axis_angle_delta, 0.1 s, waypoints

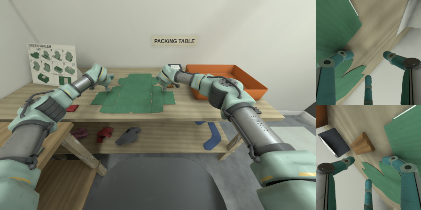R 801 -48 54, 76 1 -65, -33 87 -38, 74, tips 0 -45 147, 39 22 147, -39 23 147. L 798 380 54, 70 28 -65, -2 92 38, 79, tips 0 47 146, 41 -24 146, -41 -24 146. Base. Head 0 42. Camera 111 1 457, 74 0 -68, 0 -100 0

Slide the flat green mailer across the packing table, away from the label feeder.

right position: -2.9 0.5 -1.3; rotation: 0.02 0.44 -0.90 0.4; gripper: 7.3; thumb: 0.0 0.0 0.0; index: 0.0 0.0 0.0; middle: 0.0 0.0 0.0
left position: -2.9 -1.0 -1.2; rotation: 0.81 -0.37 -0.46 0.2; gripper: 6.4; thumb: 0.0 -0.5 0.0; index: -0.5 0.3 0.0; middle: 0.5 0.4 0.0
base: 0.0 0.0 0.0
head: 0.2 0.0
